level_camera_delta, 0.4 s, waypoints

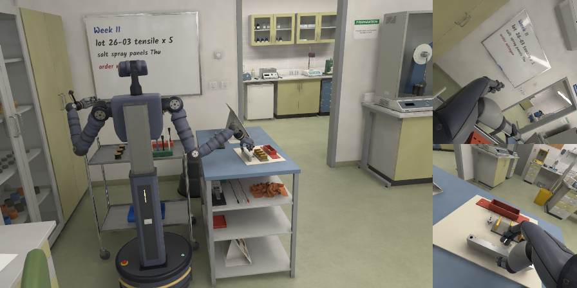R 179 744 2145, -6 95 32, 98 0 20, 30, tips 15 24 124, 24 69 125, 7 69 126, -10 40 66, -21 39 60. L -895 381 2373, 86 -8 50, 50 -4 -87, 96, tips 15 12 123, 21 -106 124, 4 -106 125, -13 -107 122, -28 -104 102. Base. Camera 1661, -1 31 95, 100 4 0

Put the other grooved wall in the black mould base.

R500502501500500500499t500499500i500499499m500498500r500500499l499500500 L500500500 B500500500
